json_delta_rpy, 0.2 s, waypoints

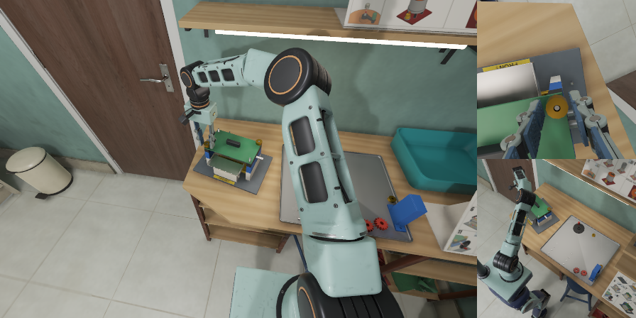R 543 354 160, 0 1 -100, 21 98 1, 36. Base. Camera -4 146 737, 63 9 -77, 14 -99 0

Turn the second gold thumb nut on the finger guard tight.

{"arm": {"position": {"x": 0.7, "y": -0.1, "z": 0.1}, "rotation": {"roll": -0.3, "pitch": 0.0, "yaw": 27.6}}, "base": {"forward": -0.1, "left": 0.1, "turn_left": 0.0}}
